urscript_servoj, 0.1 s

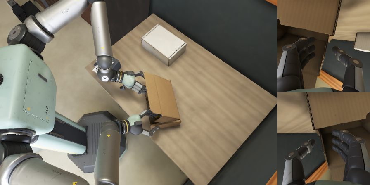R joints 105 28 -139 131 -21 -72 70, 547 -104 115, 85 15 -50, -8 99 15, 42, tips 0 -31 145, 23 29 146, 0 29 147, -23 29 147. L joints 105 26 -138 131 -31 -74 79, 545 106 118, 86 -14 -49, 7 99 -15, 42, tips 0 31 145, 23 -29 147, 0 -29 147, -23 -30 146. Torso joints 735. Base. Camera 534 -319 967, -5 41 -91, 99 -13 -11
servoj([1.8372, 0.4939, -2.4344, 2.2798, -0.3733, -1.2628, 1.2158]) # right
rq_move(171) # right
set_thumb([0.000, -0.031, 0.145]) # right
set_index([0.023, 0.029, 0.146]) # right
set_middle([0.000, 0.029, 0.147]) # right
set_ring([-0.023, 0.029, 0.147]) # right
servoj([1.8391, 0.4595, -2.4126, 2.2832, -0.5326, -1.2891, 1.3855]) # left
rq_move(170) # left
set_thumb([0.000, 0.031, 0.145]) # left
set_index([0.023, -0.029, 0.147]) # left
set_middle([0.000, -0.029, 0.147]) # left
set_ring([-0.023, -0.030, 0.146]) # left
set_torso([0.735])
set_base([0.000, 0.000, 0.0000])

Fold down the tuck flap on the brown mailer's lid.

servoj([1.8204, 0.5964, -2.3288, 2.2995, -0.4529, -1.1779, 1.1745]) # right
rq_move(168) # right
servoj([1.8547, 0.5335, -2.3521, 2.2968, -0.5600, -1.1843, 1.3386]) # left
rq_move(169) # left
set_ring([-0.023, -0.029, 0.146]) # left
set_torso([0.733])
set_base([0.000, 0.000, -0.0001])
